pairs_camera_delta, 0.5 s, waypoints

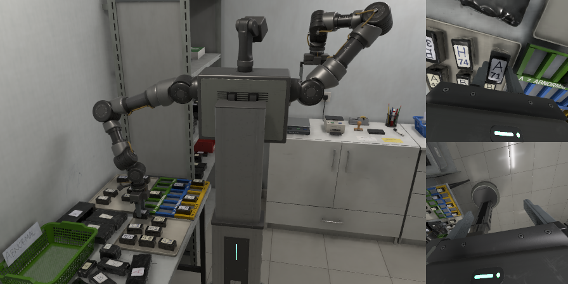R 478 -293 1628, 1 93 37, 99 5 -15, 110. L -342 330 1634, 1 93 37, 19 -36 91, 37. Base. Camera 1729, -1 -93 -37

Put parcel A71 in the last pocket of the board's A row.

R: position x=+1 y=+0 z=+0 | L: position x=+18 y=-70 z=+87 rotation rx=+0.0 ry=+0.1 rz=-0.1 grip=-3 | base forward=+0 left=+0 turn_left=+0.0
